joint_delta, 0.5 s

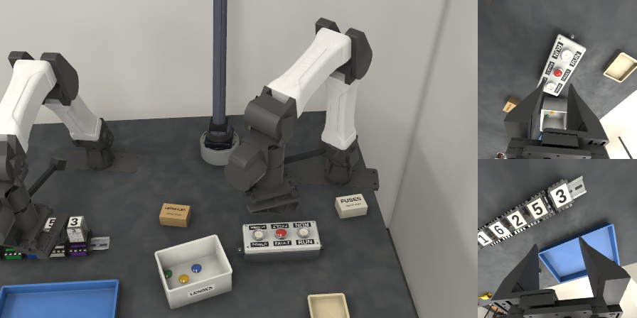R joints 0 27 72 83 90 5, 399 -292 118, -4 1 -100, 9 100 0, 75. L joints 33 6 96 79 89 -35, 292 179 131, -2 0 -100, 93 38 -2, 44. Camera 1069 170 969, -73 -8 -68, -10 99 -1

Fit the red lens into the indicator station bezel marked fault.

done
